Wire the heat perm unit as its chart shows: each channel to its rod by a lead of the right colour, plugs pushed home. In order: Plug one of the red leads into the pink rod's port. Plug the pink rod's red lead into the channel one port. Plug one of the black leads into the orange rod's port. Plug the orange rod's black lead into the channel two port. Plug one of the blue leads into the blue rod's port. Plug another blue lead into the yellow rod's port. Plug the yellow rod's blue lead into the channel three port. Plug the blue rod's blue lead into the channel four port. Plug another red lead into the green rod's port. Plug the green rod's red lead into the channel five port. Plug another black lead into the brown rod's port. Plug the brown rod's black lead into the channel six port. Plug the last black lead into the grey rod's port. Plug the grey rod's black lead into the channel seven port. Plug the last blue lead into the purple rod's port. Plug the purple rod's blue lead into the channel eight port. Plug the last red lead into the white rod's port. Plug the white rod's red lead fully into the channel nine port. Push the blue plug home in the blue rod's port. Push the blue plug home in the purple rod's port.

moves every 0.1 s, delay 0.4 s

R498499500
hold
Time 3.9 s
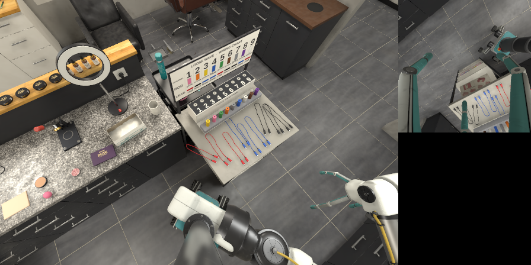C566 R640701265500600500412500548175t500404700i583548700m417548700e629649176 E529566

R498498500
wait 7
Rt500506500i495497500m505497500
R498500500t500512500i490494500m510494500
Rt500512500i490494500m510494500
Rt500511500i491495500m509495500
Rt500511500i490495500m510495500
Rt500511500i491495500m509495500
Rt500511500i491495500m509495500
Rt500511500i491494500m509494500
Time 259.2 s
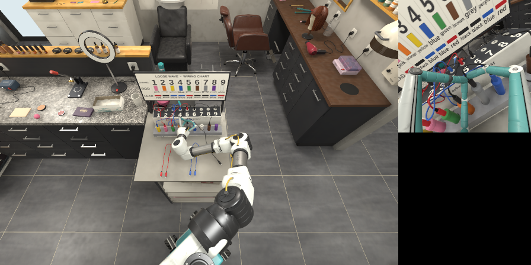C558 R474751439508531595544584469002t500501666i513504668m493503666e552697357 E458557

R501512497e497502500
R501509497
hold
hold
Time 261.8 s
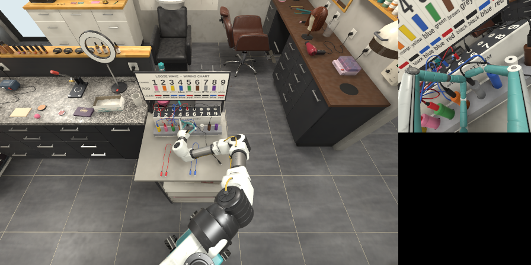C557 R475758440509531595544584468003t500497667i514500668m493500666e550700358 E458557

R504518497
R503522497
R502520497
R503519497
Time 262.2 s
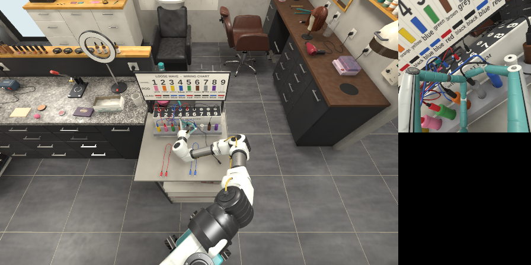C557 R475758439509531595538587468003t500498666i514500668m493501666e551700357 E458557

hold
R503515498
R503512498
R502509498
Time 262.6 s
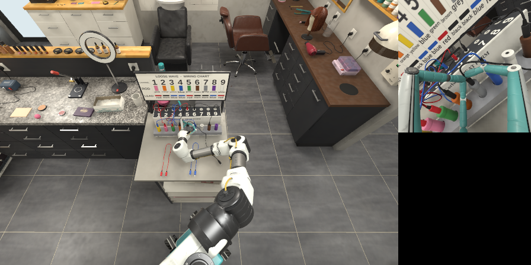C557 R475759440509530595532589469004t500496667i514498668m493499666e550702357 E458557

R502507498
R502507498
hold
hold
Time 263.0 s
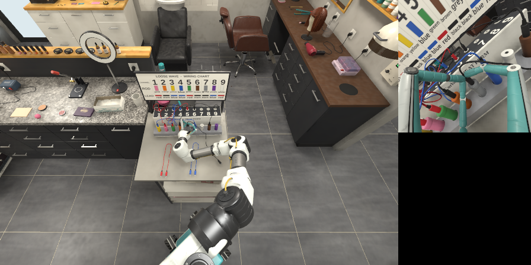C557 R476759441509531595532589468004t500495667i514498668m493499666e551701358 E458557

hold
R501503497
R501499498t500510494i484499491m510499494
R501499498t500496499i494505497m499505499
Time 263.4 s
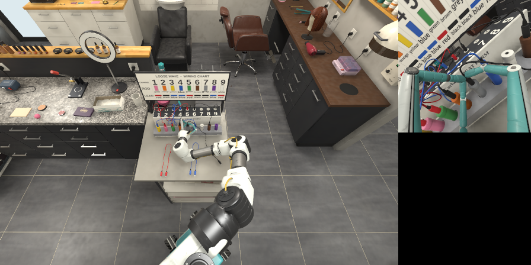C557 R476759440509531595532589468004t500496667i514499668m493500666e551701357 E458557

R501499497501500500500t500486501i503506499m492508501
R500499494t500485502i504507500m491508502
R499499492t500487502i504508501
R499497489t500496500i501507501
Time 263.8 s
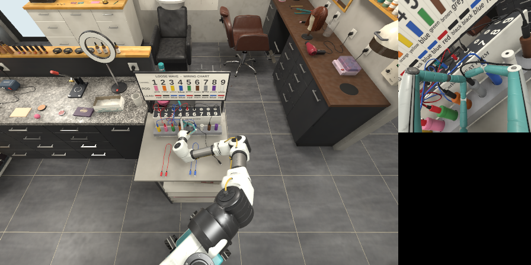C557 R476759439509532594533589467003t500497666i514500668m493501666e551701356 E458557

R499495487t500500499i499502500
R499492484t500502500
R499490482500499500500
R502487477498498499500
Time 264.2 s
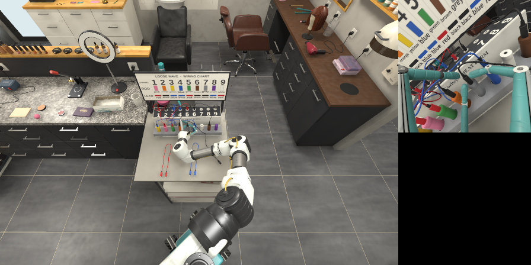C558 R475759437509531595533589468025t500480668i517508668m484509667e551701355 E458557

R509486472494496497500
R518488470489493495500
R527491470485490493500
R532494471483488493500
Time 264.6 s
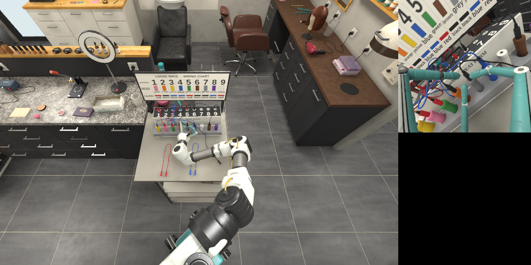C558 R475757432508531595533589468024t500482668i516509667m484509667e552701355 E458557

R533495471482487492500
R533496471482487492500
R533497470482487492500
R533499470482487493500
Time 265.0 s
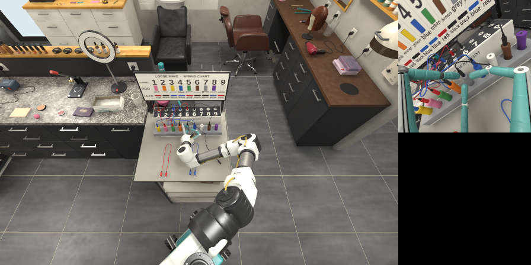C558 R481754422502543590541582460024t500482668i516509667m484509667e562695354 E458557

R534502469482487493500
R535508469482486494500
R537514469482485494500
R538523469483484495500
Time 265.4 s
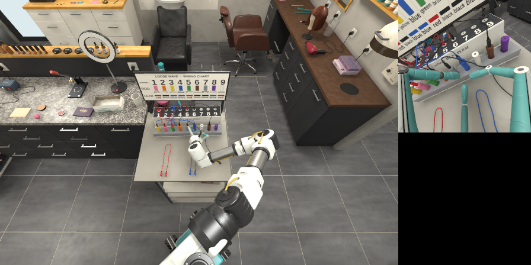C558 R492755412494561579555568452024t500482668i516509667m484509667e578680351 E458557

R539530470484484496500
R539536470484484498500
R538538471485484498500
R536537473486485499500
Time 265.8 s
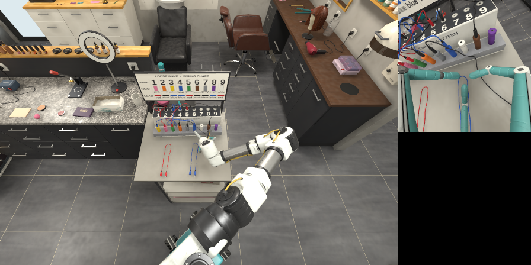C558 R503759401487577563568553449024t500482668i516509667m484509667e591665344 E458557

R531532476489487499500e509487490
R521521484492492499500
R510510491496496500500
hold
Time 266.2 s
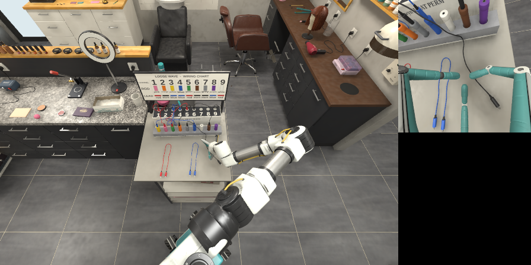C557 R516772390480587545579542455024t500482668i516509667m484509667e598653338 E458557

hold
hold
hold
hold
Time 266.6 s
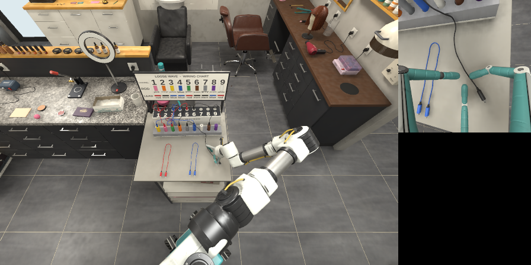C557 R522780384476590535583538459024t500482668i516509667m484509667e600650335 E458557

R499499499
R499500499
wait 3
R503505495495500496500
R507511491489499492500
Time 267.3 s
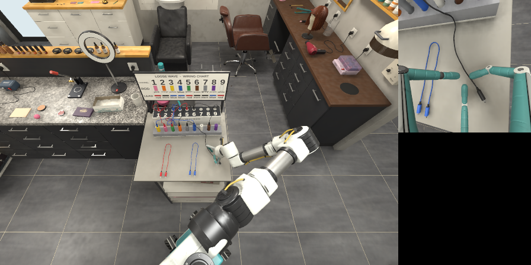C558 R522780384476591535583538459024t500482668i516509667m484509667e600650335 E458557

R508516487484499489500
R509517485482499488500
R509518483482500487500
R509518483483499488500
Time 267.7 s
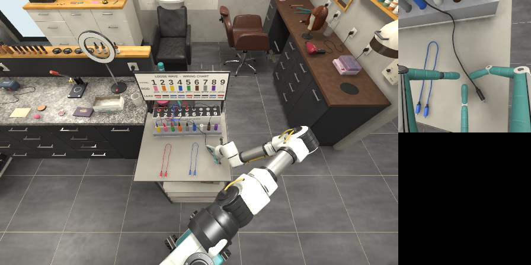C557 R523781384478592533584535458024t500482668i516509667m484509667e600651336 E458557

R507518486486499490500
R504518490489500493500t500503500i498499500m502499500
R502515494493500495500t500505500i496498500m504498500
R501512496t500505500i496498500m504498500
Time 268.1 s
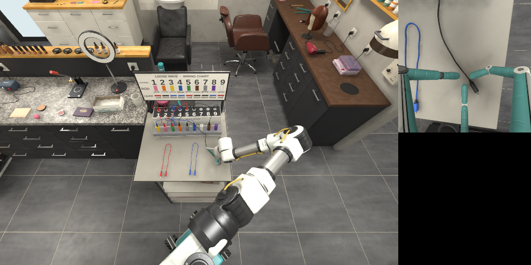C558 R527788378491599513588514454024t500482668i516509667m484509667e597655339 E458557

R501507497t500505500i496497500m504498500
Rt500505500i496497500m504498500
Rt500505500i496497500m504498500
Rt500504500i500501500m499500500
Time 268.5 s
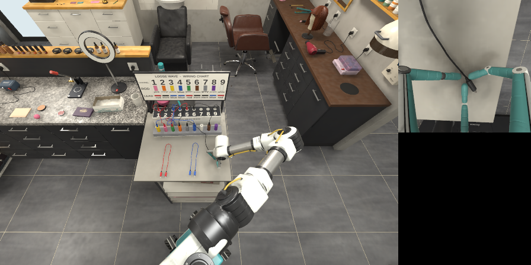C558 R529795374499600501588501453018t500486668i513508667m487508667e593662342 E458557

Rt500505501m499501500
hold
Rt500504501
Rt500505501
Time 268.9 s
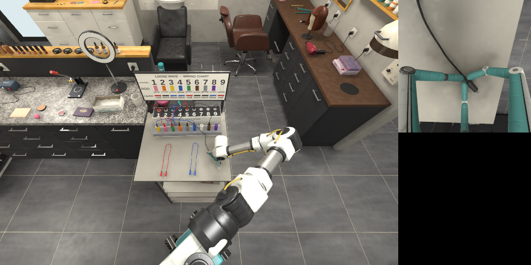C557 R530796374499600500589501453009t500492667i511505668m490506668e593663343 E458557

hold
Rt500500499i498498499m502499499
Rt500502498i494496497m506497497
R501499498t500505496i491494495m509495495
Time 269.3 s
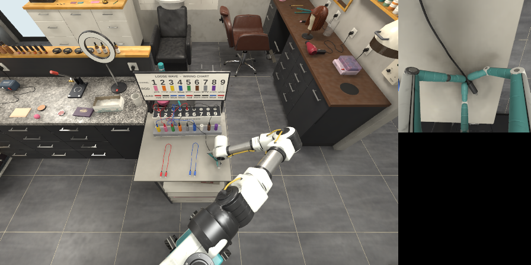C557 R530796374499600500589501454008t500497667i512507668m488507668e593663343 E458557

R499487499t500510494i486492492m512493493
R496474501502501500500t500510493i486491491m512493493
R486463509507504501500t500508495i489492494m509494495
R476459516512507503500t500508495
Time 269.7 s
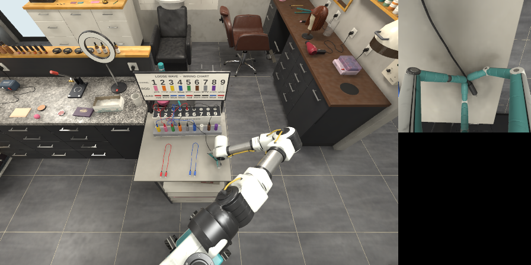C558 R530796374500600500589500453003t500499666i510507667m492505666e593663343 E458557

R465459523516509504500
R460460527519511505500
R457461528520512505500
R457460529521512505500
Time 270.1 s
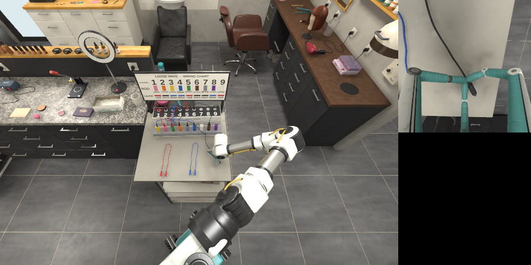C558 R527788376499600504587503451000t500500665i507505666m493504665e594660342 E458557

R458459530521511505500
R459459531520511505500
R461460534519510505500
R463459536518509506500
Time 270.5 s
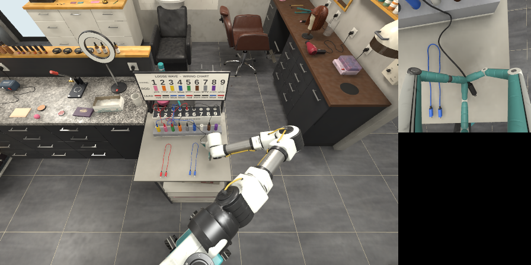C558 R514774387496596526580519443000t500500665i507505666m493504665e594660342 E458557

R466459539517508506500
R469459540515507506500e482512512
R471459541515507506500m510495495e480509513
R473461544514507506500e480510512
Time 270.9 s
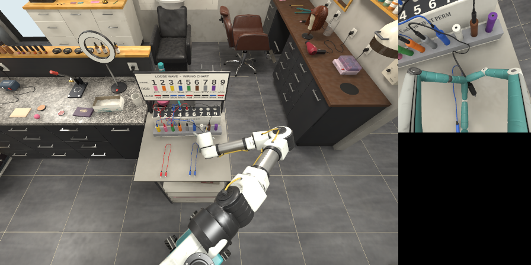C558 R500760400495588548571537440000t500500665i507505666m493504665e589666346 E458557

R477465547515507507500e482511510
R482471552516506507500
R492480557517506508500
R500489560517506508500t500509495i489492493m510494494
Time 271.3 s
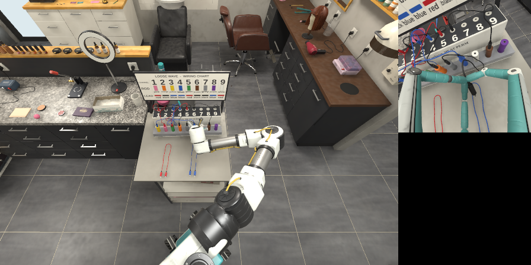C558 R489746415494578563562552442000t500500665i507505666m493504665e582672351 E458557

R508497562516506509500t500510494i488492492m512493493
R514501561515505508500t500512493i486491491m513492492
R518504560513503507500t500512492i485490490m514492491
R521505558512502506500
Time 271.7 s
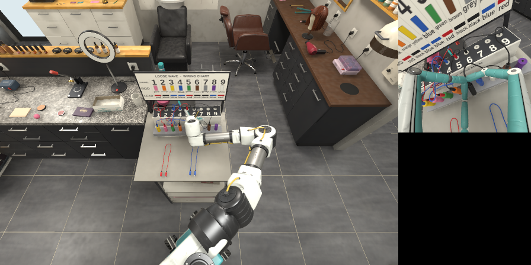C558 R484736435493565576553567448000t500500665i507505666m493504665e576676354 E458557

R524508557510502506500m514491491
R525510554509502505500
R523515544507502504500
R521520533
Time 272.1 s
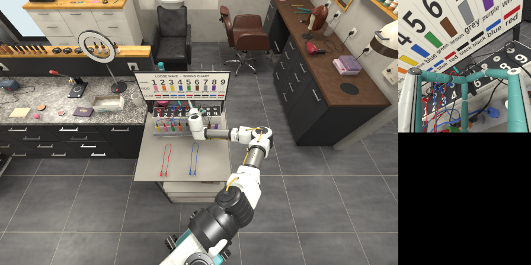C558 R489736457493551586543579457000t500501665i507506666m493504665e573680354 E458557

R518522520
R514519512501500501500t500508495i490492494m510494495
R509512505
hold
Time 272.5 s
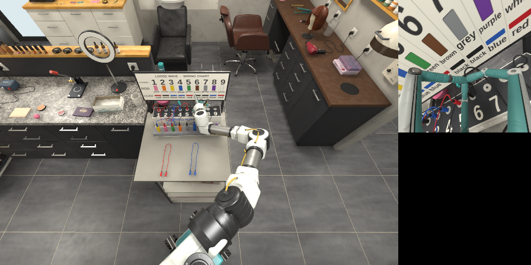C558 R497740475493542591538585464000t500501665i507506666m493504665e570684354 E458557

hold
hold
hold
hold
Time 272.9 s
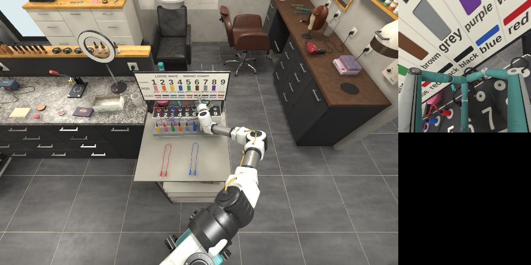C558 R501746480493541591537586464000t500501666i507506666m493504666e569687354 E458557

hold
R499497498
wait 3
R502499497
R504501497
R506502496
R506503496
R504503498
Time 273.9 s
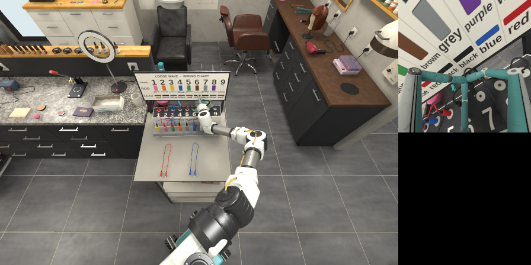C558 R501746480493541591537586464000t500501666i507506666m493504666e569687354 E458557

R501504499
R498505501
R497506501
R497506501
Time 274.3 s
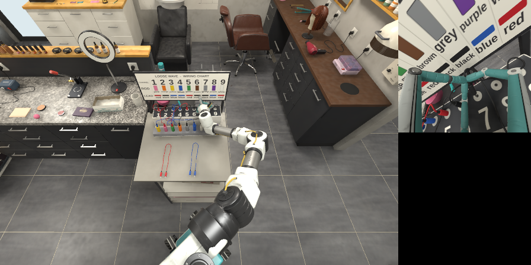C558 R503747479493541591537586464000t500501666i507506666m493504666e570687353 E458557

R498505501
R498503498500500501500
R497500495500500502500t500509495i489492493m511494494
R496498493500501502500
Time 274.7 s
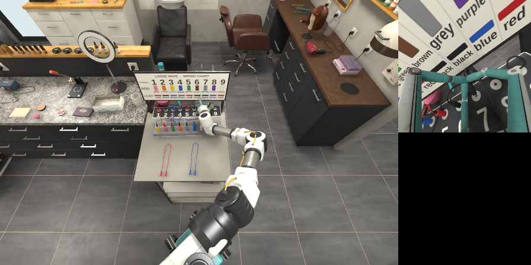C558 R502750480493541591537586464000t500501666i507506666m493504666e569688353 E458557

R496498492500501502500t500511493i487491491m512493492
R495498492500501503500t500512492i485490490m514492491
R496498492500501503500t500513491i485490489m515491490
R496498492500501503500
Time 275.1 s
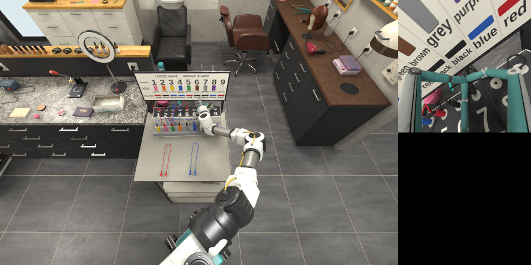C558 R502751480492541591536586464000t500500666i507505667m493504666e567690354 E458557

R496499493500501503500
R496500493500501503500
R497501493
R498504494500501502500
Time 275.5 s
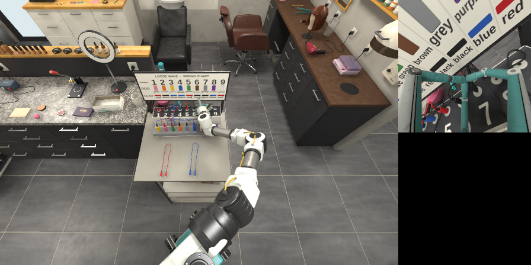C558 R501750478492541591533587464000t500501666i507505666m494504666e568689353 E458557

R499508495i485491490
R499513497
R499516498m514492491
R499517498t500513492i486493491m513493491
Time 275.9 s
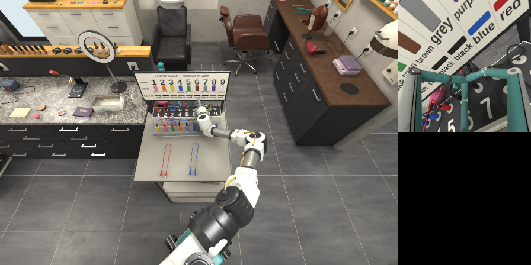C558 R500750477492541591530588463000t500501666i507504666m494504666e569690353 E458557

R499516497t500511494i488494493m509497495
R499513497t500508496i491496496m505499498
R499512496t500505499i495499499m502502500
R499508497i495499498
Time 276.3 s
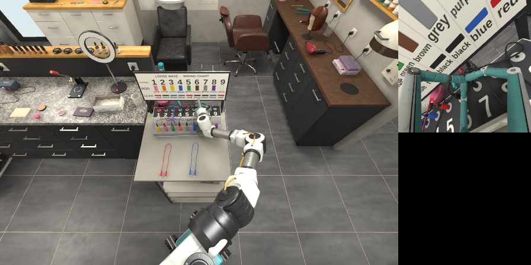C557 R500752478492540591529588463000t500500666i508503666m495501664e568691354 E458557

R499505499t500507497m504501499
R499502500t500508496i493499496m505500498
R499499500t500509496i492498496m506499498
Rt500509496i492498496m507499497
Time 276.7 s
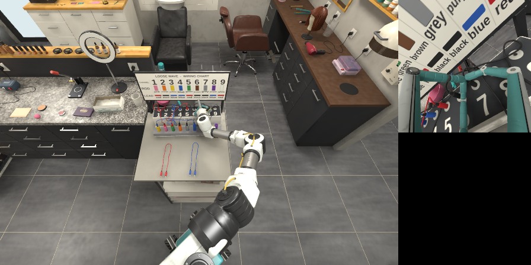C557 R500753478492540591528588463000t500497668i509502667m493501666e568692355 E458557

Rt500509495i491497495m507498496
Rt500506497i494498497m504499498
Rt500506497i493497497m505499498
hold
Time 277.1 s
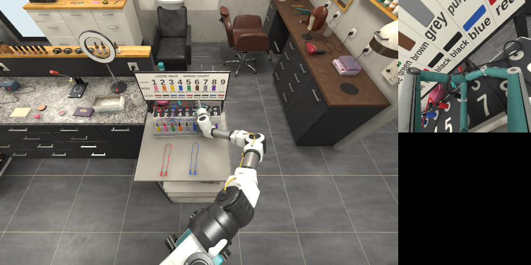C557 R500753477492541591529588463000t500499667i509504667m493502666e568691354 E458557

Rt500505498i495498498m503500500
R500500498t500499499i498500498m501501500
R501499498t500490500i503503500m496504501
R501499498t500484500i506505500m492506501
R501497497t500484501i506505501
R501496495
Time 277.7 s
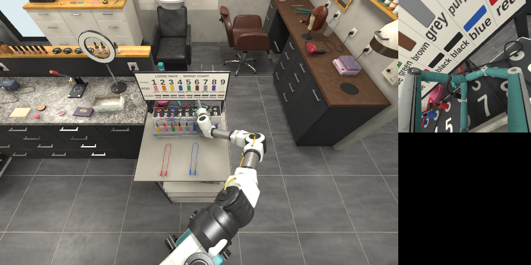C557 R500753477492541591529588463000t500499667i509504667m492503666e568691353 E458557

R501497492t500498500
R500497490
R500496487t500501500
R501492486
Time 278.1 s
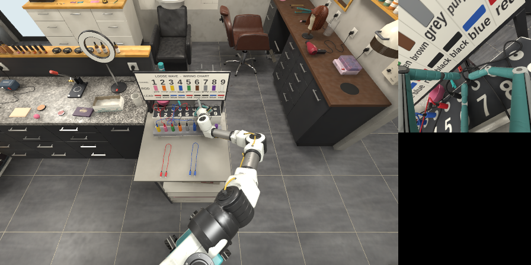C558 R500753476492541591529588463023t500482667i515509667m485509667e569691352 E458557

R501488484
R501484480
R501480474499500499500
R500477464496500499500
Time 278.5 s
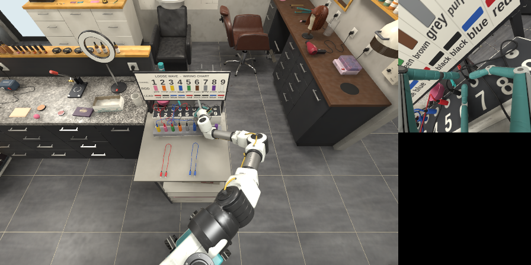C558 R500752473492541591529588463024t500481667i516509668m484509667e570690352 E458557

R499475456493500498500
R498473449491500498500
R497473446490500497500
R497475443490501497500
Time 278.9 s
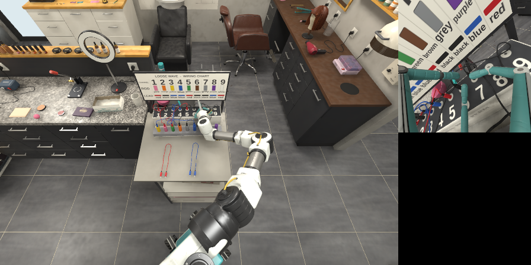C558 R501747466492541591529588463024t500481667i516509668m484509667e575686351 E458557

R496480441489501497500
R496488440489500497500
R495497439489500497500
R495508440490500497500
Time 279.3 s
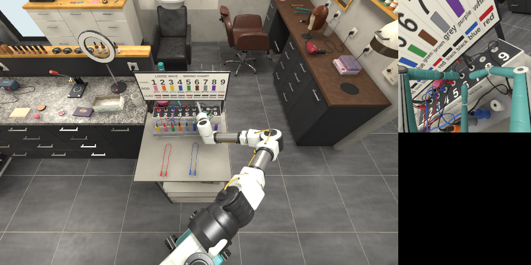C558 R500739449493550586531583454024t500481667i516509668m484509667e582676349 E458557

R495516441490500497500
R495522443491500498500
R495524443491500498500
R494526444491500498500
